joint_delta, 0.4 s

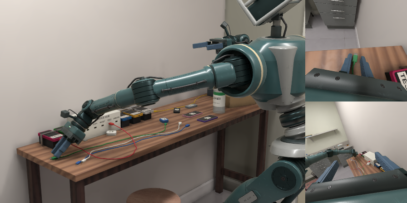R joints 34 26 -5 132 -97 68 -6, 410 -73 372, 38 92 -7, 92 -38 -5, 110. L joints 73 51 -96 53 -136 65 96, 576 603 23, 21 67 -71, 95 -30 0, 26. Torso joints 274. Base. Camera -687 1432 599, 66 -71 -25, -73 -68 0

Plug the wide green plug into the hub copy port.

R501500499499499500500500 L487487500474498484503500 B500500500
